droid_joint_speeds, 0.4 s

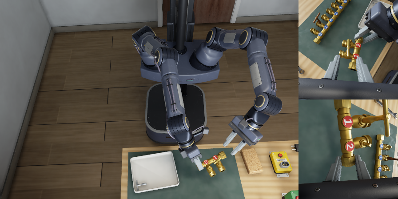R joints -30 75 -43 36 47 56 66, 731 72 896, 37 43 -83, 81 29 51, 28. L joints 0 47 -2 44 10 67 118, 706 182 1014, 36 -44 -82, -81 -58 -5, 33. Torso joints 445. Camera 1146 -65 1941, -58 -7 -81, -6 100 -4

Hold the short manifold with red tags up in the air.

[-0.01, -0.04, 0.00, 0.04, 0.01, 0.00, 0.06, 1.00, 0.00, 0.00, 0.00, 0.00, 0.00, 0.00, 0.00, 0.70, 0.000]
